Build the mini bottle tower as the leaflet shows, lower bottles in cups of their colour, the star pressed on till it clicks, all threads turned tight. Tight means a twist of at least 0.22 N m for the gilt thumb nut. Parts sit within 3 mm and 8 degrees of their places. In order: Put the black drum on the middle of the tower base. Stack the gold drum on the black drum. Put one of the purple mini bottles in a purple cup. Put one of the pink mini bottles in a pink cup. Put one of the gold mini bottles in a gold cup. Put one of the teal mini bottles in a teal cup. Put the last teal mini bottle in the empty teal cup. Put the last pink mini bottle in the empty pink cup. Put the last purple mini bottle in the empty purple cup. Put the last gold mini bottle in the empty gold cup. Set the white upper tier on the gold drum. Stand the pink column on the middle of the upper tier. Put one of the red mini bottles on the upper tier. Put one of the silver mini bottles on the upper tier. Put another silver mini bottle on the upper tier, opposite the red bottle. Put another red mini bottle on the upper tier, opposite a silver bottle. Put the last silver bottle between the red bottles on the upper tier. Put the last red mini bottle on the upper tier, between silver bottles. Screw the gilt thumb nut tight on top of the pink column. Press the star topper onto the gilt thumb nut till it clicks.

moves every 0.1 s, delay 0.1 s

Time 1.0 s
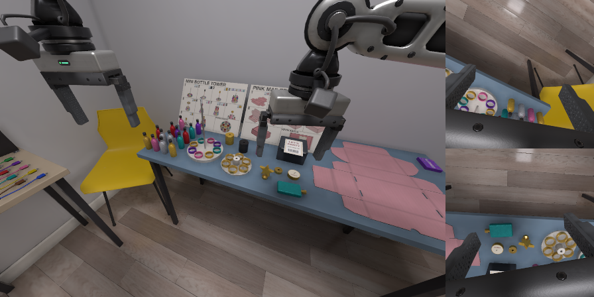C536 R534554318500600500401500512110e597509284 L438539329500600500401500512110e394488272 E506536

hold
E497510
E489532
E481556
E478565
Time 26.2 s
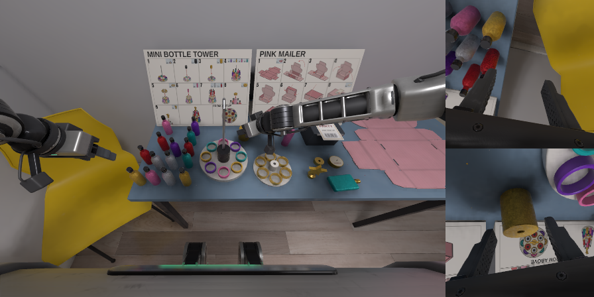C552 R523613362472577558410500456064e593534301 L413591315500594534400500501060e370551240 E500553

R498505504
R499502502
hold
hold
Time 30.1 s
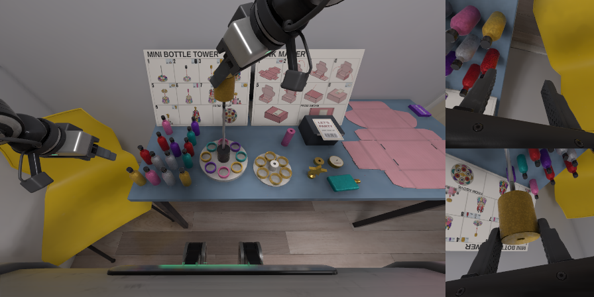C552 R499546334454577544431500428047e592492287 L413591315500594534400500501060e370551240 E500553

R500505500
R500506500
R500505500
R500505500
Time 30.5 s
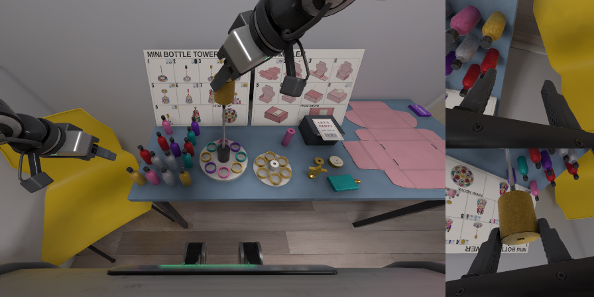C552 R499548334454577544431500428047e592492288 L413591315500594534400500501060e370551240 E500553

R500505500
R500506500
R500505500
R500505500
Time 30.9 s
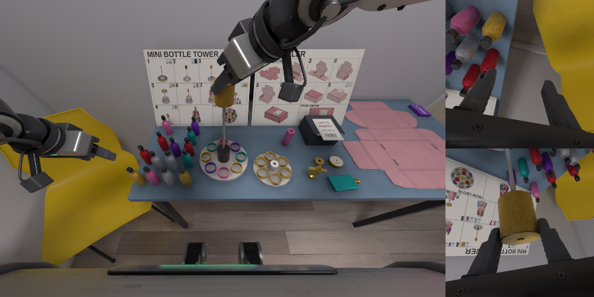C552 R499550334454577544431500428047e592493288 L413591315500594534400500501060e370551240 E500553

R500505500
R500505500
R500505500
R500505500
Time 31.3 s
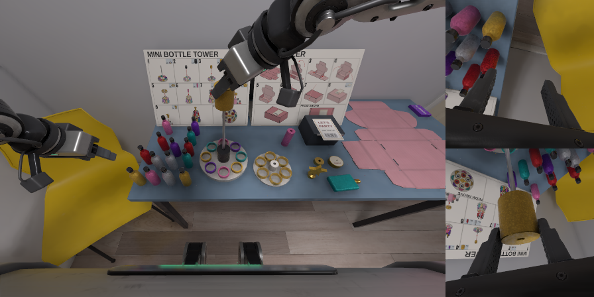C552 R499553334454577544431500428047e591494289 L413591315500594534400500501060e370551240 E500553

R500505500
R500505500
R500504500
R500502500
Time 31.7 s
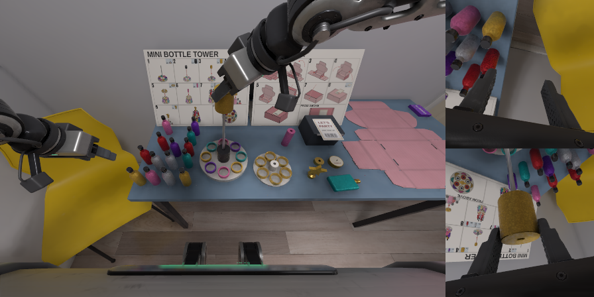C552 R499555334454577544431500428047e591495290 L413591315500594534400500501060e370551240 E500553

hold
hold
R500504500 L504500504499498499474
R500508500 L507501507498497498500e496479516
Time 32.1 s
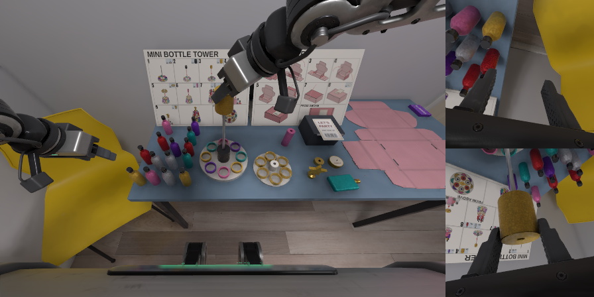C552 R499555334454577545431500428047e591495290 L414591315501594534400500501059e370551240 E500553

R500510500 L507501508497495498500e498484519
R500512500 L507501510496493498500e503510521
R500514500501500500500 L510501512496493497500e510533524
R500515500e497503504 L513502514495493497500e514538529
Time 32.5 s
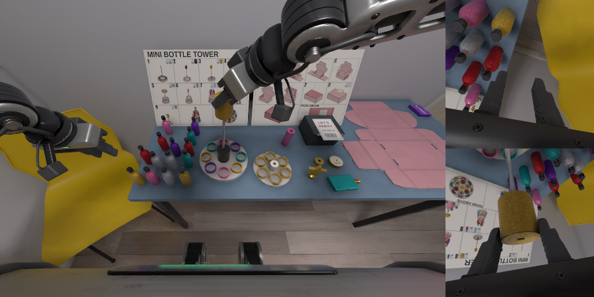C552 R499561334454577545431500428047e591497292 L418592320501596528400504491034e371552250 E500553

R500514500 L513502514495493497500e516531529
R500515500 L514501515495492497500
R500524500 L521503523492487494500
R500533500 L531503534489481492500e531516555
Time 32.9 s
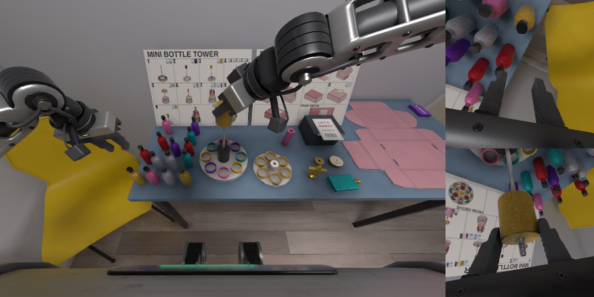C552 R499567334454576545431501428047e590498293 L423592325503598521402507480034e376561260 E500553

R500538500 L537504540487478491500e532501559
R500539500 L538503541486478491500e531491554
R500539500 L538502541486478491500e532486549
R501539500 L538502542487477491500e535485544
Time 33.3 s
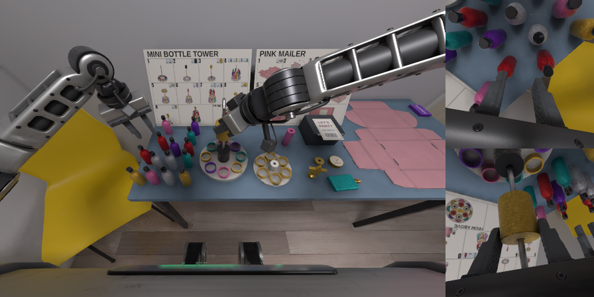C552 R499585334454576545431500428047e588511300 L441594344512599500417511445034e394562288 E500553

R501532500 L538502543487477491500e542489540
R500524499 L538502542487477490500
R500515499 L536502539488478491500
R500508500 L533503536489480492500
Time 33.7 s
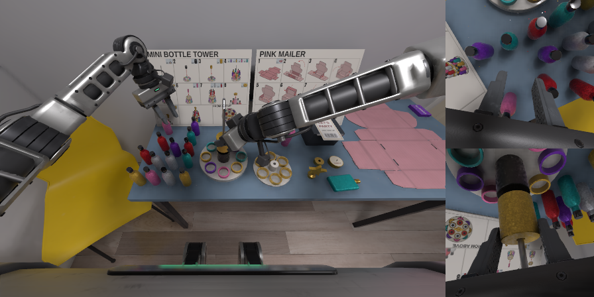C552 R499596334454576545431500428047e588520303 L455595359525596488438506422034e408559301 E500553

R500504501 L528503530491483493500
R500502500 L521505521494487494500
R500501500500500500514 L514508512497491495500
L508511504
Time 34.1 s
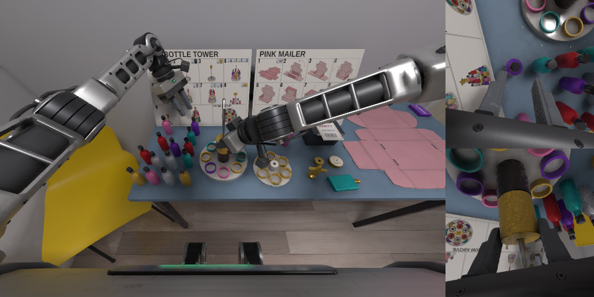C552 R499598334454576545431500428061e588522303 L467597370537591482458499409034e428552310 E500553

R501498499 L505510500
R504493495 L502506499
R510485491500501500500
R518477487
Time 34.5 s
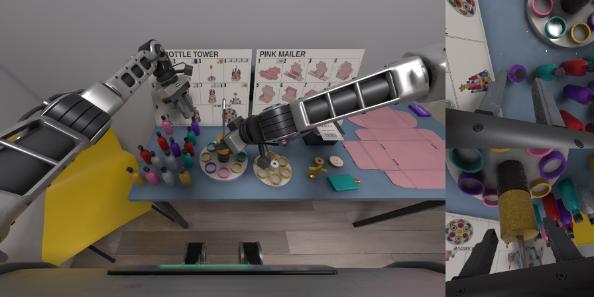C552 R500596333454576545431500428061e589521302 L468600370538591483459500409034e429554310 E500553

R527478485499503500500
R537487487499506500500
R546497490499509500500e541508467
R551502491499509499500e544519460
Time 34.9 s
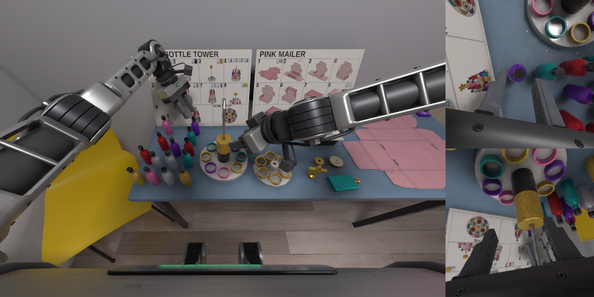C552 R513588327457577547426500433061e600516294 L468600370538591483459500409034e429554310 E500553

R554505492499508499500e545523451
R555505492499508499500e541524444
R555505492499509499500e536522439
R555505492499509499500e528521436
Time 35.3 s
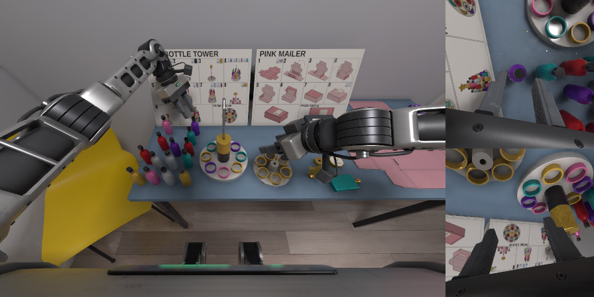C552 R539590323465578552417500444061e622527266 L468599370538591483459500409034e429554310 E500553

R553506492499508499500
R551505492499508499500
R542503494499507499500
R529502496500505499500
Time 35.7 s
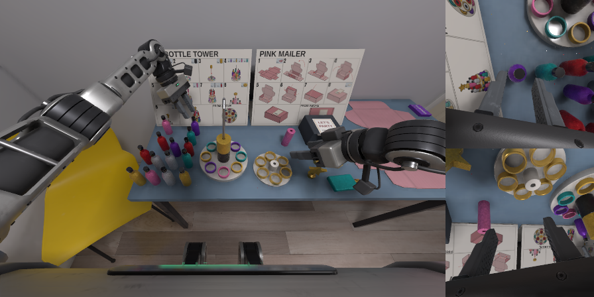C552 R560592319471579555411500454061e627534241 L468599370538591483459500409034e429554310 E500553

R517502498
R507501499500501500500
hold
hold
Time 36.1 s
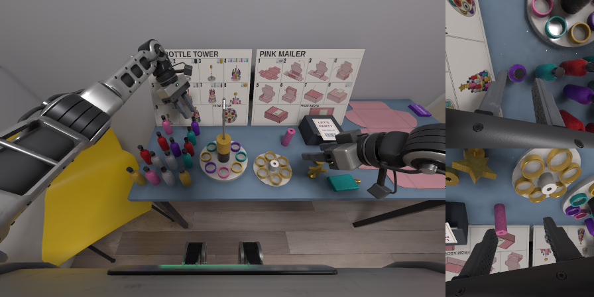C552 R564592318473579556410500456061e627535236 L468599370538591483459500409034e429554310 E500553

L502504500
L504509499
L506513498
L506514498
L505511498
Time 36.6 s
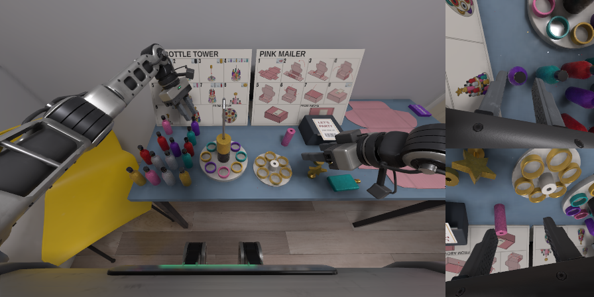C552 R564592318473579555410500456061e627535236 L470603370538591483459500409034e430556309 E500553

L503507498
hold
hold
L500500501500499500476
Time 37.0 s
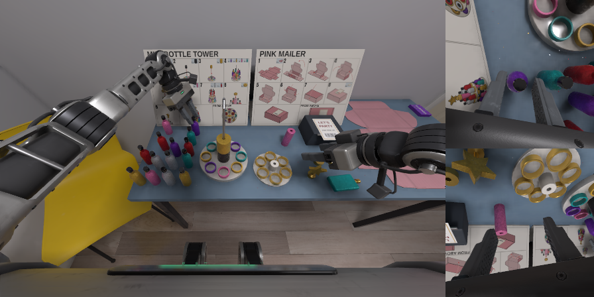C552 R564592318473579555410500456061e627535236 L471606369538591483459500409034e430557309 E500553

hold
hold
hold
L500499500500500499494
L500494500500500499504
